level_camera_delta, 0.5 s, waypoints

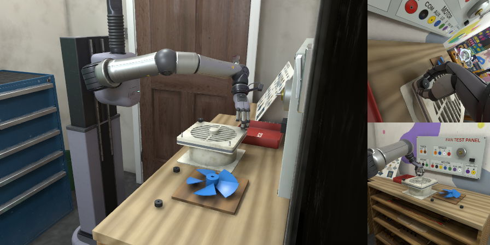R 223 354 995, 0 100 0, -5 0 -100, 27, tips 13 20 104, 20 59 106, 5 59 105, -8 34 56. Base. Camera 463, 0 33 94, 100 0 0

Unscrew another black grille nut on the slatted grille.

R500500500500530500501t500500500i500500500m500500500r500500500 B500500500
